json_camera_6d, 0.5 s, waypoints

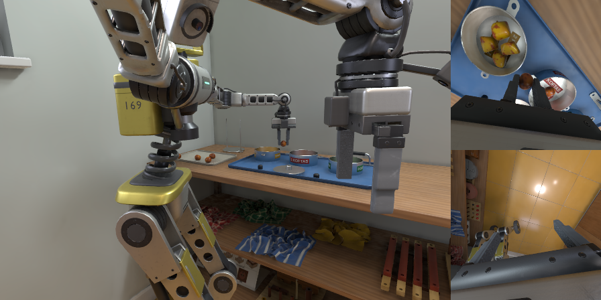R 175 44 344, 4 98 20, -10 21 -97, 110. L 283 -35 1289, 4 98 19, 100 -2 -9, 27. Base. Camera 332, -4 -98 -20
{"right": {"position": [0.175, 0.044, 0.344], "rotation": [0.994, -0.017, -0.105, -0.099, 0.206, -0.974], "gripper": 0.110}, "left": {"position": [0.283, -0.035, 1.289], "rotation": [0.087, -0.196, 0.977, 0.995, -0.019, -0.093], "gripper": 0.027}, "base": [0.000, 0.000, 0.000]}

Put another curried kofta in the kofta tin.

{"right": {"position": [0.175, 0.045, 0.343], "rotation": [0.994, -0.016, -0.104, -0.099, 0.206, -0.974], "gripper": 0.110}, "left": {"position": [0.375, -0.028, 1.265], "rotation": [0.306, -0.204, 0.930, 0.951, 0.029, -0.307], "gripper": 0.026}, "base": [0.000, 0.000, 0.000]}
